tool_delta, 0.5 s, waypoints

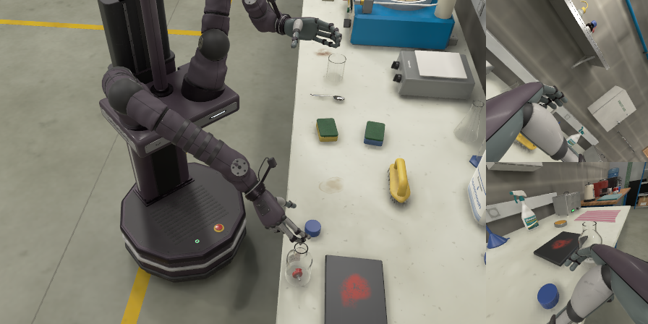R 153 1147 890, 69 71 14, 20 0 -98, 106, tips 15 -19 139, 24 102 141, 6 100 141, -9 32 70, -22 32 63. L 208 783 1277, 20 -3 -98, -98 9 -20, 114, tips 15 24 137, 21 -109 141, 4 -109 141, -13 -110 136, -28 -111 118. Camera 1209, -1 71 70, 100 1 0

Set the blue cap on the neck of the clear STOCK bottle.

R502501541500500500458t500522501i500479500m500480500r500500500l500500499 L500500500500500500500
